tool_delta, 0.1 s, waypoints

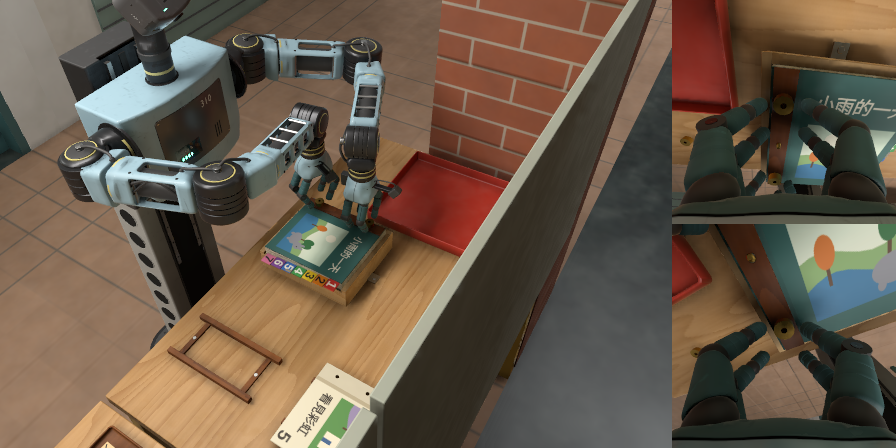R -92 952 1033, -1 100 0, -84 0 -55, 34, tips 19 -25 131, 19 25 131, -19 25 131, -19 -25 131. L 18 952 949, -1 100 0, -46 0 -89, 34, tips 18 25 131, 19 -25 131, -19 -25 131, -19 25 131. Base. Camera 1048, -3 71 70, 100 5 0

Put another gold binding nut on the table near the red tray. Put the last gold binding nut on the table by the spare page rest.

R503490500500500569501t500499500i500501500m500499500r500500500 L503489500500500569500t500500500i500499500m500500500r500499500 B500500500
